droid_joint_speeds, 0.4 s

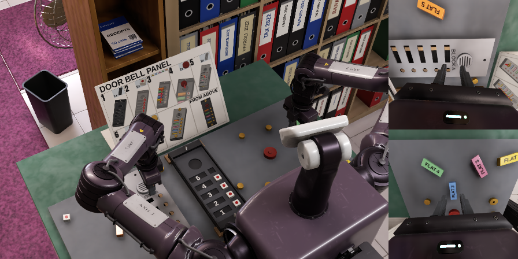R joints 104 65 -121 94 -71 4 25, 472 -394 81, 0 0 -100, -100 -5 0, 33. L joints 100 25 -118 84 -66 12 52, 535 135 80, 0 -1 -100, 99 -14 0, 33. Torso joints 811. Base. Camera -305 503 1441, 54 -34 -77, -54 -84 0

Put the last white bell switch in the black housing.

[-0.01, 0.00, 0.00, -0.01, 0.01, 0.00, 0.00, 0.70, 0.09, 0.33, -0.27, -0.26, 0.11, 0.17, -0.70, 0.70, 0.005, 0.000, 0.000, 0.000]
